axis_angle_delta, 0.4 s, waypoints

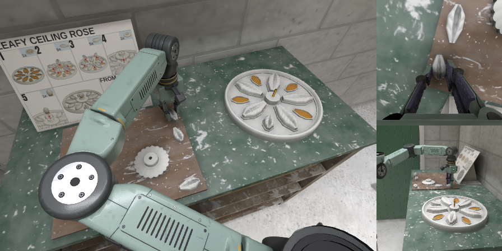R 743 86 37, 0 0 -100, -29 96 0, 29. Base. Camera 296 145 553, 57 -15 -80, -29 -96 -2

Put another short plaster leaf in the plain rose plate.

position: 0.5 -2.9 6.8; rotation: -0.09 -0.09 -0.99 1.0; gripper: 0.1
base: 0.0 0.0 0.0
